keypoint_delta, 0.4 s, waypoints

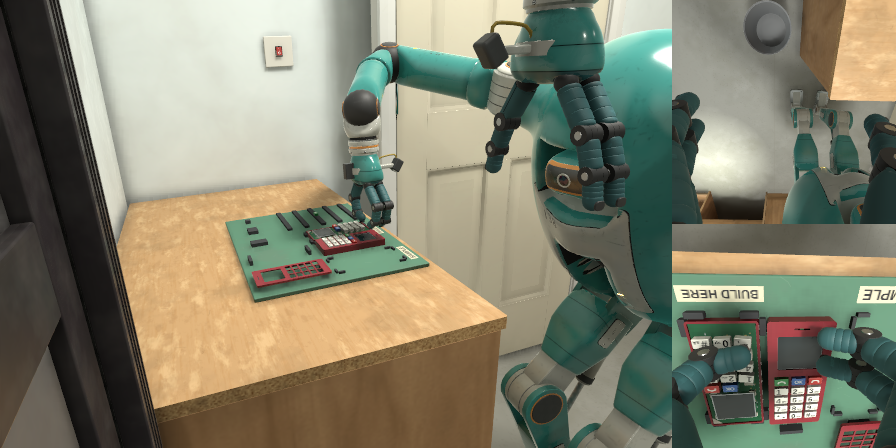R 53 315 875, 3 100 -8, 40 -9 -91, 47, tips 0 -33 130, 12 31 131, -12 31 130. L 198 111 435, 0 100 0, -31 0 95, 126, tips 0 75 145, 12 -74 147, -12 -74 147. Base. Camera 354, -2 33 94, 100 5 0

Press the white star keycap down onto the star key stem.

R495511498509500507483499489t500500499i500500500m500500500 L500500500
